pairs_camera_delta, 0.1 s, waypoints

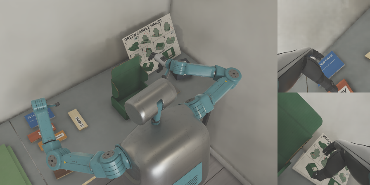R 92 -165 1696, -31 26 91, -52 -85 7, 72, tips 15 4 124, 21 90 125, 4 90 126. L -539 121 1599, -1 66 75, 58 62 -54, 96, tips 15 12 123, 21 -106 124, 4 -106 126. Base. Camera 2181, 1 -66 -75

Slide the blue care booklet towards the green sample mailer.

R: position x=+0 y=+0 z=+1 rotation rx=-0.1 ry=+0.0 rz=-0.1 grip=-1 thumb thumb_x=+0 thumb_y=+0 thumb_z=+0 index index_x=+1 index_y=+0 index_z=+0 middle middle_x=+0 middle_y=+0 middle_z=+0 | L: position x=-22 y=-6 z=+15 rotation rx=+0.4 ry=-0.2 rz=+0.1 thumb thumb_x=+0 thumb_y=+0 thumb_z=+0 index index_x=+0 index_y=+0 index_z=+0 middle middle_x=+0 middle_y=+0 middle_z=+0 | base forward=+0 left=+0 turn_left=+0.0
